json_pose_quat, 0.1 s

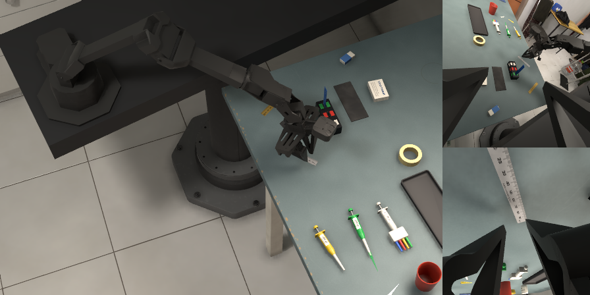R 501 -36 36, 34 18 -92, -48 88 0, 25. L 274 297 289, 61 -62 -49, -56 -78 27, 66. Camera 1294 -618 1630, -49 21 -85, 47 88 -5
{"right": {"position": [0.501, -0.036, 0.036], "rotation": [0.192, -0.242, 0.950, 0.047], "gripper": 0.025}, "left": {"position": [0.274, 0.297, 0.289], "rotation": [0.265, 0.840, -0.201, 0.428], "gripper": 0.066}}

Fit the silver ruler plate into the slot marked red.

{"right": {"position": [0.504, -0.030, 0.025], "rotation": [0.199, -0.255, 0.945, 0.054]}}
